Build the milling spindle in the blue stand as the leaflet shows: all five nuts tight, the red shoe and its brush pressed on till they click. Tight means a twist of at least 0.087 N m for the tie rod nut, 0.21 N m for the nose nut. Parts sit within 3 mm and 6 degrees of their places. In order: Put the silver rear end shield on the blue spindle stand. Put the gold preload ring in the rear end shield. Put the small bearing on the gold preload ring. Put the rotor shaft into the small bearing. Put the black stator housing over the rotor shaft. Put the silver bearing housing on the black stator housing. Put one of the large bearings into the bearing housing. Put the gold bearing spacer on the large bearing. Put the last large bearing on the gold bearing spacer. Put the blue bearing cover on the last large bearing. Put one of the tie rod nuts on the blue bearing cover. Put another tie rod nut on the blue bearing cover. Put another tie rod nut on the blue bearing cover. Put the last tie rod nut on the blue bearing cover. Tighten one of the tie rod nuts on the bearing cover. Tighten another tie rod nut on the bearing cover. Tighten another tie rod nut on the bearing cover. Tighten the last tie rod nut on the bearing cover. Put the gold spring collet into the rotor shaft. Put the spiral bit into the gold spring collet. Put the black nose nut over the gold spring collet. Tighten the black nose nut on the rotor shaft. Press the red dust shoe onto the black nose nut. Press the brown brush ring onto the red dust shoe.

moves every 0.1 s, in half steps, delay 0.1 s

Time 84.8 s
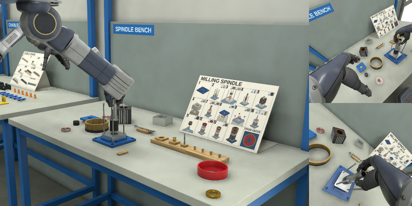C513 R457590640500600500570500572023t515527624i524565625m506565625r490543556l478542551e470552549 L383558690518594471415500448096t515512623i521394624m504394625r487393622l472396602e313556643

Rr500498506l500500503
Rt500496500r500499504l500499504
Ri500502500r500497504l501497504
Rr500499505l501498505
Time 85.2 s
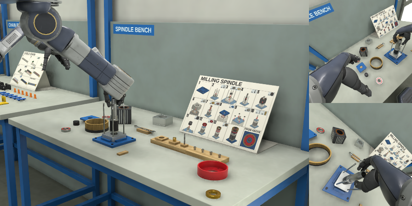C513 R457590640500600500570500572034t515522624i524571625m506571625r490541560l478540555e470552549 L383558690518594471415500448096t515512623i521394624m504394625r487393622l472396602e313556643

hold
hold
R500478496r500500502l500500502
R500454496
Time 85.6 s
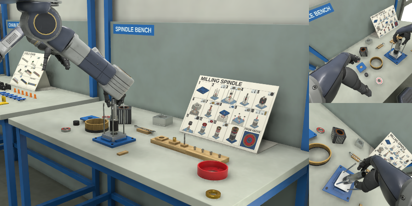C513 R457589640500600500570500572035t515522624i524571626m506571625r490540565l479539559e470551549 L383558690518594471415500448096t515512623i521394624m504394625r487393622l472396602e313556643

R499438496r500500501
R499432496e515470518
R501442497e515470516
R501458497
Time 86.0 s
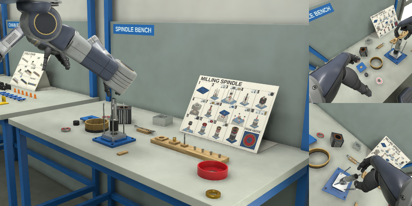C513 R457576640500600500570500572035t515522624i524571626m506571625r490540566l479539560e473546553 L383558690518594471415500448096t515512623i521394624m504394625r487393622l472396602e313556643

R499478498
R499492498
hold
R500498496
hold
Lr500502500
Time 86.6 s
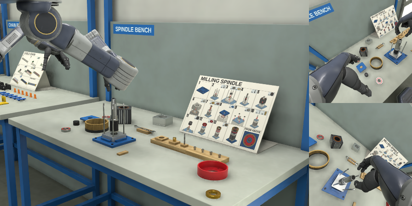C513 R457573640500600500570500572035t515522624i524571626m506571625r490540566l479539560e473545554 L383558690518594471415500448096t515512623i521394624m504394625r487393622l472396602e313556643

Li501500500m501500500r500520501l501508504
Li502500500r501552487l503537506
Lm502500500r502563457l507561486
Li502500500r502543447l506555457
Lr502515460l504527453
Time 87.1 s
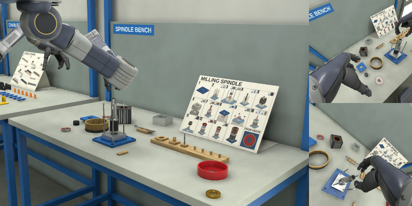C513 R457573640500600500570500572035t515522624i524571626m506571625r490540566l479539560e473545554 L383558690518594471415500448096t515512623i523394624m506394625r489455595l476448601e313556643

Lr501501486l501504471
Lr500500498l500499493
Lr500500497l501500497 B500500501
Lr500500498 B503499507
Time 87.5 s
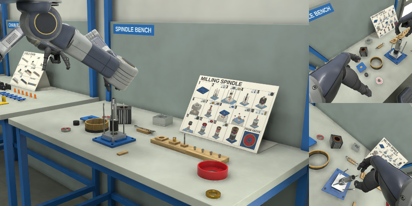C513 R457573640500600500570500572035t515522624i524571626m506571625r490540566l479539560e473545554 L383558690518594471415500448096t515512623i524395624m506394625r490460569l479461562e313556643

Lr500500498 B508497517
Lr500500499 B514495530
B519493542
B524492552
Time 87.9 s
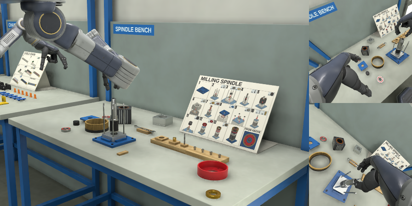C513 R455573646500600500566500575035t515522624i524571626m506571625r490540566l479539560e476545560 L378558692519594472417501444096t515512623i524395624m506394625r490460567l479461560e312556642

B529491561
B532490568
B534489573
B535489575
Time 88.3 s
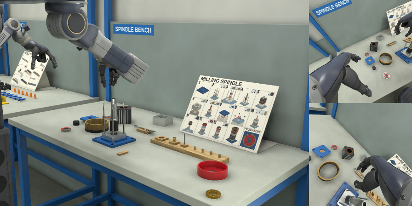C513 R446573670500600500549500587035t515522624i524571626m506571625r490540566l479539560e484544595 L361558699524594477431500428096t515512623i524395624m506394625r490460567l479461559e305556635

B535489576
B534490574
B533490570
B530491565
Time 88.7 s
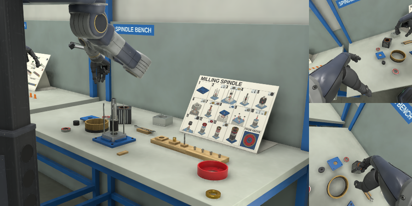C513 R429573693500600500528500596035t515522624i524571626m506571625r490540566l479539560e483544628 L340558702529594483449500414096t515512623i524395624m506394625r490460567l479461559e300556627

B526491557
B522493547
B517494536
B511496525
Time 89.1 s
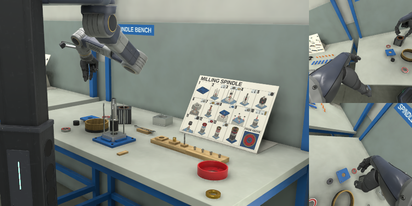C513 R414573708500600500512500599035t515522624i524571626m506571625r490540566l479539560e479544650 L324558702532594488464500407096t515512623i524395624m506394625r490460567l479461559e298556622

B505498512
hold
hold
hold
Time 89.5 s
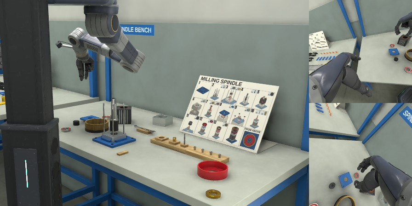C513 R411573710500600500509500600035t515522624i524571626m506571625r490540566l479539560e478545653 L321558701532594489467500406096t515512623i524395624m506394625r490460567l479461559e297556621

hold
hold
hold
hold
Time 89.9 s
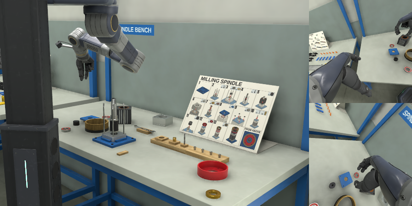C513 R411573710500600500509500600035t515522624i524571626m506571625r490540566l479539560e478545653 L321558701532594489467500406096t515512623i524395624m506394625r490460567l479461559e297556621

hold
R525510499501498508500t500495500i500506500m500506500 L525506499499498498500
R551524504501498519500t500486500i500514500m500514500 L551516504500496496500
R574538509500498528500t500479500i500522500m500522500 L575522506500496494500
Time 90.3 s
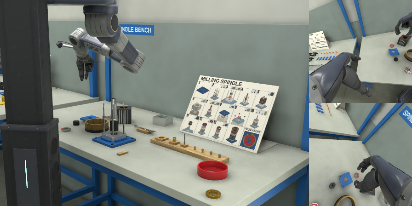C513 R412574710498600500508500600037t515521624i524572626m506572625r490540566l479539560e480546651 L323559701533594489467500406096t515512623i524395624m506394625r490460567l479461559e298557621

R587546510501496532500t501477501i500525500m500525500e564548403 L588526508499494492500
R595550509502494533500t501478499i500521499m500522500e555546396 L595532509499492492500
R593550510503494535500e539540400 L595532509499492492500
R592550511501496536500t500493498 L593532510499492492500
